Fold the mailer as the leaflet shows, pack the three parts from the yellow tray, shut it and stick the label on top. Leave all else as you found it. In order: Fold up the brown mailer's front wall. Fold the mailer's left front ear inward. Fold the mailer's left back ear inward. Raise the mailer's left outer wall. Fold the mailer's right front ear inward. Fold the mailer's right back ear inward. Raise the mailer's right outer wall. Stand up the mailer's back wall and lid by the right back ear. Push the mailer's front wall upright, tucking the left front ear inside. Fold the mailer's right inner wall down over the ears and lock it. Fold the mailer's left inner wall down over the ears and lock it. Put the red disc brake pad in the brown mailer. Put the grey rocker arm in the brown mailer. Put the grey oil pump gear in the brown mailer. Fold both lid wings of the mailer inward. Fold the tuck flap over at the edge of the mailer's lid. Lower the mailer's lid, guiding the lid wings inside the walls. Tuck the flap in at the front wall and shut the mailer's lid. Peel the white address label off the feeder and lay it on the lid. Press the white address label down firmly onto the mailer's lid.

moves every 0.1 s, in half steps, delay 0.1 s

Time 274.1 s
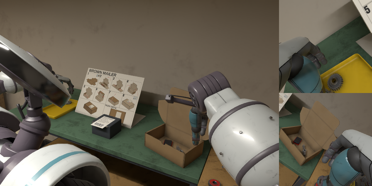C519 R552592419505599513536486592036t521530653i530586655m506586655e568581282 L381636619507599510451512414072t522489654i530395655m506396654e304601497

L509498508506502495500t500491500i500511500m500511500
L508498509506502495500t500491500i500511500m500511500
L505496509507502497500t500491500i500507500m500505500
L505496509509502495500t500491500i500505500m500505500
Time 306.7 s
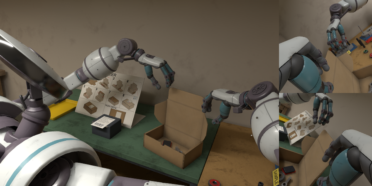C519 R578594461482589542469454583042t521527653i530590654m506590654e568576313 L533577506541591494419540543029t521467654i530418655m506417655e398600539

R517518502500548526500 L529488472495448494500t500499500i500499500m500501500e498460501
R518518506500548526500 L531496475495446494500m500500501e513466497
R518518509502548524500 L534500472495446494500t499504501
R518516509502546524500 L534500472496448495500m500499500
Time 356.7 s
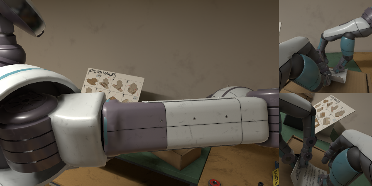C519 R550628491485596522447473581029t522534653i530584655m506584655e571544355 L538627477562574525486542410000t521451653i529437654m506438654e404657461

hold
Rt499495502
hold
Rt499494502
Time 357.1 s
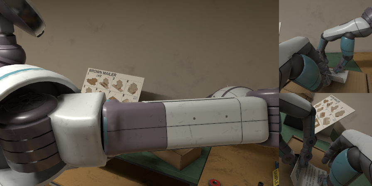C519 R550628491485596522447473581029t522534653i530584655m506584655e571544355 L538627477562574525486542410000t521451653i529437654m506438654e404657461

Rt499494501
L503502500
Rt499493501 L503498500
L503496500t502496499i500506498m500502499
Lt501500500i500499500m500500499
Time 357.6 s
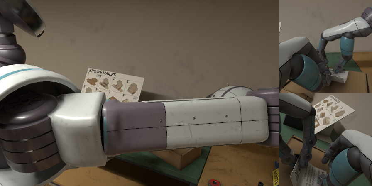C519 R550628491485596522447473581030t522534653i530584655m506584655e571544355 L538627477562574525486542410000t521451653i529438654m506438654e404657461

Rt499493501 Lt501500500m500499500
Lt501501500i500499500m500498500
Rt499492501 Li500499500
Rt499492500 Lt501502500m500498500
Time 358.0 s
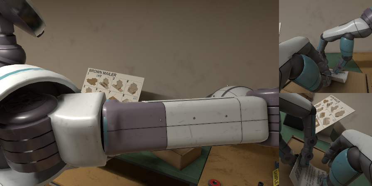C519 R550628491485596522447473581030t522533653i530584655m506584655e571544355 L538627477562574525486542410000t520452653i529436654m506437654e404657461

Lt501506500i500495499m500495500
Rt498492501 Lt501511500i500487500m500489500
Lt501513501i500490501m500490501
R502520499 Lt502511501
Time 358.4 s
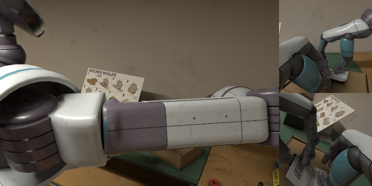C519 R550628491485596522447473581031t522532652i530584655m506584655e571544355 L538627477562574525486542410005t520456652i529430654m506431653e404657461

Lt502508501i501500500
hold
Rt497492502 Lt501496500i500503499m500500501
Lt501489498i500505498m500501499
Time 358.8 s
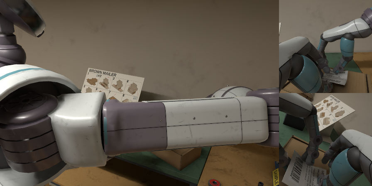C519 R550628491485596522447473581031t522533653i530584655m506584655e571544355 L538627477562574525486542410019t521465653i530425654m506426654e404657461

Rt497491502 Lt501483496i500508497m500504498
Lt500501501i500497501m500499500
Lt500505502i500495502m500498501
Rt497490501 L504504505t500501501i500499501m500499501
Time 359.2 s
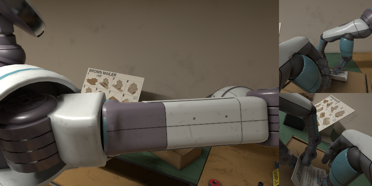C519 R550628491485596522447473581030t522533653i530584655m506584655e571544355 L538626476562574525486542410004t522453651i530430653m506428653e404657461

Lt501491497i500506498m500503499
L504504505t500493498i500504499m500502499
Lt500498500i499500500
Lt499503501i500497501m500498500
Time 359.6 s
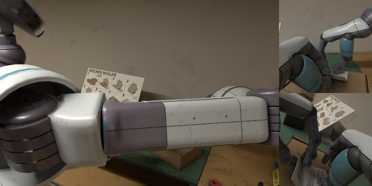C519 R550628491485596522447473581031t522533653i530584655m506584655e571544355 L538627477562574525486542410001t522451651i530431653m506428653e404657461

L501502502t499505501i500497501m500498501
L499502498i500497501
L497504497t500503501m500499501
Rt496490501 L496504495t500502501
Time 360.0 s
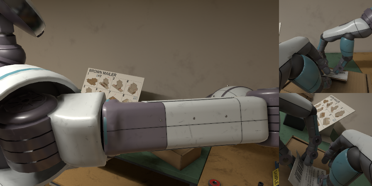C519 R550628491485596522447473581031t522533653i530584655m506584655e571544355 L538627477562574525486542410008t521456652i530428654m506426654e404657461

L495502497m500499500
Lt500501500
Rt496489501 Li500499500
hold
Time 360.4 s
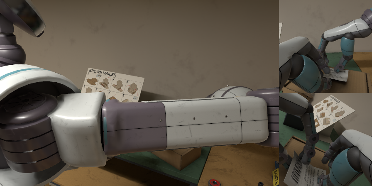C519 R550628491485596522447473581031t521533653i530584655m506584655e571544355 L536627476562574525486542410011t521458653i529427654m506425654e403658460

hold
Lt500499500
Lt501498500i500502500m500501500
L503502500t501497500
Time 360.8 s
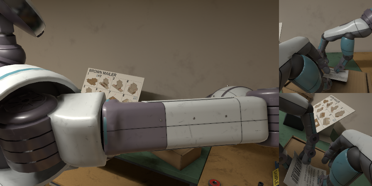C519 R550628491485596522447473581031t521532653i530584655m506584655e571544355 L536627476562574525486542410012t521458653i529426654m506425654e403658460

Lt500499500e498498507
Rt496489502 Li501500500
Lt500501500i500499500
Lt500501500m500499500
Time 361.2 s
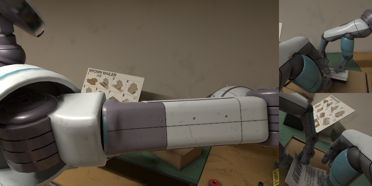C519 R550628491485596522447473581031t521532653i530584655m506584655e571544355 L536627475562574525486542410009t522456653i530428654m506426654e403657461

R503522500 Lt500502500i500499500
L500502497
L492500491i500499500
L480496485
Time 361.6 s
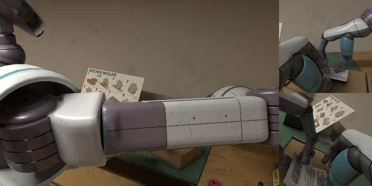C519 R550628491485596522447473581031t521532653i530584655m506584655e571544355 L536627475562574525486542410011t521458653i530426654m506425654e403657461

L472488484
R503520500 L464480488e483504504
L455470495e479502512
Rt497490501 L445464518t500503500i500498500m500498500e471500521
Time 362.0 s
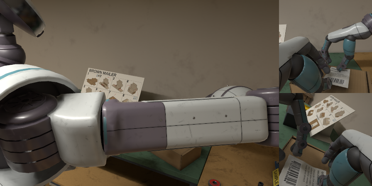C519 R550628491485596522447473581031t521532654i530584655m506584655e571544355 L531624472562574525486542410012t521458653i530426654m506425654e400658460

L438462547i500497500e459496535
L436460567t500504500i500496500m500497500e452490546
L434460574e449486551
L435460573t500503500i500497500m500497500e448484550
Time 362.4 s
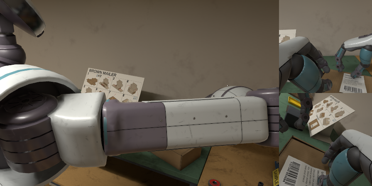C519 R550628491485596522447473581032t521532653i530584655m506584655e571544355 L517615479562574525486542410018t521461653i530423654m506423654e392657467

L438462570e450484546
L445466562500500500500m500498500e455484539
L456474551e462486533
L472484533
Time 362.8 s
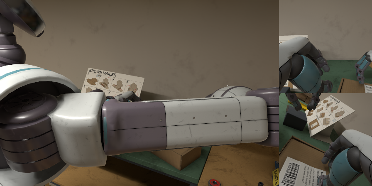C519 R550628491485596522447473581032t521532653i530584655m506584655e571544355 L503607493562574525486542410023t521464653i530420654m506420654e382654477

Rt497491501 L491494515
Rt497492500
L504502502
hold
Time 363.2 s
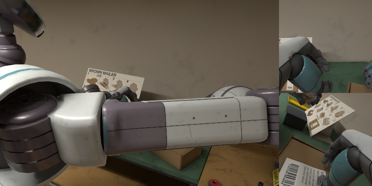C519 R550628491485596522447473581032t521532653i530584655m506584655e571544355 L500604497562574525486542410024t521464653i530420654m506420654e378653479

R502512499
R502500499501502502500
R511494488501504502500
R525498470t498495501
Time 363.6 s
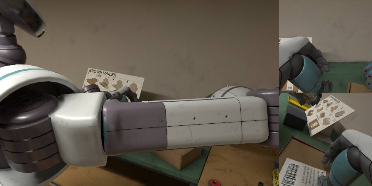C519 R550628491485596522448473581034t520530653i530584655m506584655e571544354 L500604498562574525486542410024t521464653i530420654m506420654e379653479

R524506466t500499501
R514516479t501501501
R503520495t501501501
R501520502t501499501
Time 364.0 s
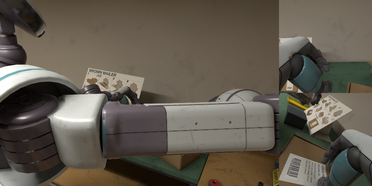C519 R554628486485596523449472581034t519529654i530584655m506584655e572545349 L500604497562574525486542411024t521464653i530420654m506420654e379653479

R500520503500500500500t502499500
hold
R497512503
R497500503t502498501
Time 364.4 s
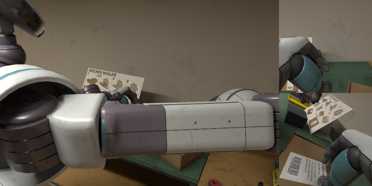C519 R554628486486596523449473582032t520532653i530584655m506584655e572544349 L500604497562574525486542410024t521464653i530420654m506420654e379653479

R484496490
R461500465
R456506458t502500500
R473514473t501501500
